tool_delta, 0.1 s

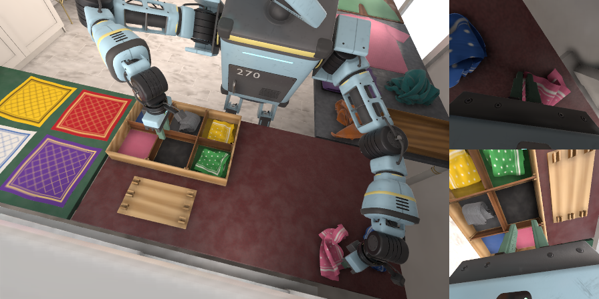R -160 590 412, 1 100 -1, -23 -1 -97, 30. L 502 779 16, 3 99 -17, -91 -4 -42, 8. Base. Camera 793, 7 86 51, 100 -9 0

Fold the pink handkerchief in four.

R500500500 L499503503499500500495 B500500500
